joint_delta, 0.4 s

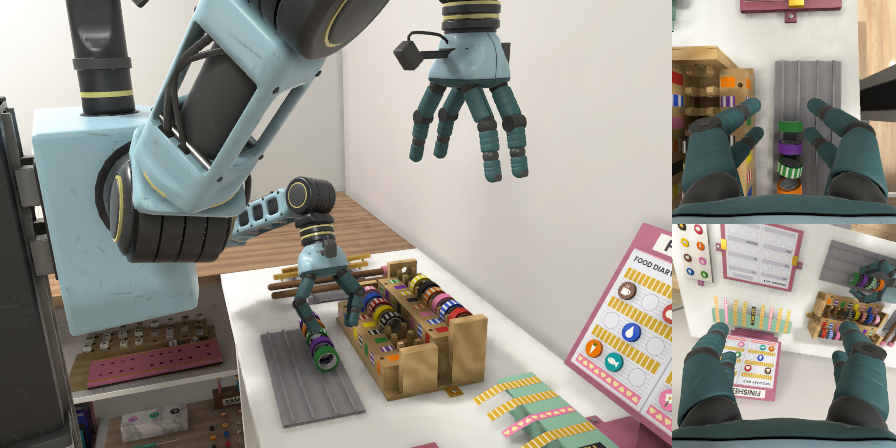R joints -11 133 36 104 -44 95 125, 392 -267 416, 0 0 -100, 0 100 0, 112, tips 19 -66 131, 19 66 131, -19 66 131, -19 -66 131. L joints 31 27 -49 119 63 -90 53, 348 -8 103, -9 -49 -87, -98 22 -2, 47, tips 19 32 131, 19 -32 131, -19 -32 131, -19 32 131. Torso joints 709. Base. Camera -15 -735 532, 44 85 -30, 88 -47 -3

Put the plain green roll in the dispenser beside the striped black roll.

L484505488498492511492501t500499500i500500500m500500500r500500500
